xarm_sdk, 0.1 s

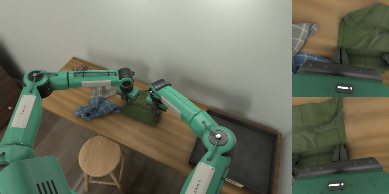R 673 9 15, 0 0 -100, 2 -100 0, 2. L 664 175 16, 1 -2 -100, 0 -100 2, 4. Base. Camera 133 -191 927, 53 26 -80, 44 -90 0
right.set_servo_cartesian([672.8, 8.6, 15.3, -179.9, -0.1, 0.9])
right.set_gripper_position(19)
left.set_servo_cartesian([664.0, 174.5, 15.6, 179.1, -0.7, 0.1])
left.set_gripper_position(34)
base.move(0.0, 0.0, 0.0)

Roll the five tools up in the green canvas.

right.set_servo_cartesian([673.4, 5.3, 13.2, -180.5, -0.1, 0.9])
right.set_gripper_position(58)
left.set_servo_cartesian([663.9, 176.9, 14.4, 179.6, -0.5, 0.1])
left.set_gripper_position(57)
